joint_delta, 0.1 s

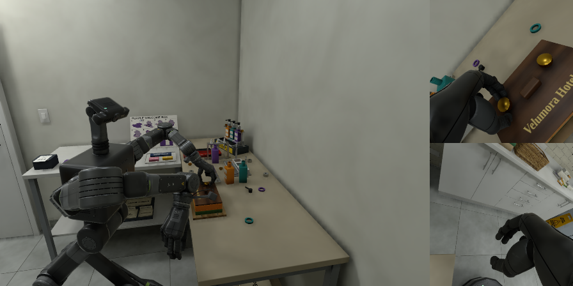R joints 128 34 -125 110 103 -104 164, 409 -251 137, 0 0 -100, -18 -98 0, 32, tips 15 24 124, 24 70 126, 7 70 125, -10 40 66, -21 39 59. L joints 121 79 -119 133 60 -65 62, 407 300 91, -1 0 -100, -100 -1 1, 31, tips 15 -24 124, 24 -69 125, 7 -70 125, -10 -40 66, -21 -39 59. Torso joints 268. Base. Camera 602 -853 719, -12 94 -32, 99 13 0

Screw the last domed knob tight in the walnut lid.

R500500500500500500500501t500499501i500500500m500500499r500500500l501500499 L467406522512457323826501t499501500i500500500m500500500r500500500l501501499
